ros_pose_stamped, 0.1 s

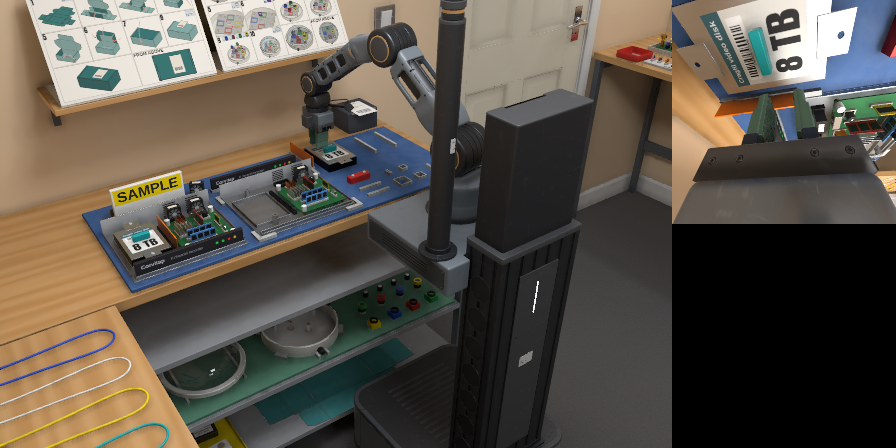R 584 85 955, 0 0 -100, -100 1 0, 25. Base. Camera -1029 1065 1810, 72 -46 -52, -55 -83 -2
pose: {position: {x: 0.5835, y: 0.0849, z: 0.9555}, orientation: {x: -0.703, y: 0.711, z: 0.002, w: 0.000}}
gripper: {position: 0.0247}
base: {forward: 0.0000, left: 0.0000, turn_left: 0.000}

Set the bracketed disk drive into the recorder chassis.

pose: {position: {x: 0.5953, y: 0.0628, z: 0.9556}, orientation: {x: -0.703, y: 0.711, z: 0.000, w: 0.000}}
